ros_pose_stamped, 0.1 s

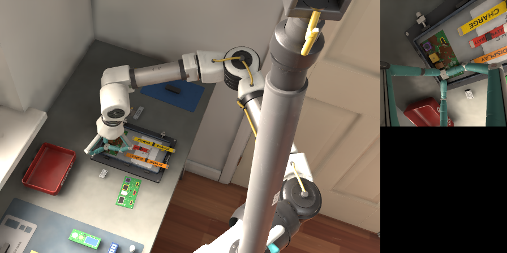R 620 -9 773, 13 7 -99, -90 43 -9, 18, tips 0 -15 166, 11 6 167, -15 9 167. Camera -29 344 2037, 37 -42 -83, -62 -77 11
pose: {position: {x: 0.6204, y: -0.0088, z: 0.7730}, orientation: {x: -0.534, y: 0.842, z: -0.004, w: 0.074}}
gripper: {position: 0.0177}
thumb: {thumb_x: 0.0000, thumb_y: -0.0147, thumb_z: 0.1663}
index: {index_x: 0.0114, index_y: 0.0062, index_z: 0.1670}
middle: {middle_x: -0.0155, middle_y: 0.0093, middle_z: 0.1669}

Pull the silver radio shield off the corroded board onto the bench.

pose: {position: {x: 0.6185, y: -0.0086, z: 0.7748}, orientation: {x: -0.535, y: 0.842, z: -0.004, w: 0.073}}
gripper: {position: 0.0032}
thumb: {thumb_x: 0.0000, thumb_y: 0.0042, thumb_z: 0.1547}
index: {index_x: -0.0106, index_y: -0.0058, index_z: 0.1522}
middle: {middle_x: 0.0065, middle_y: -0.0038, middle_z: 0.1532}
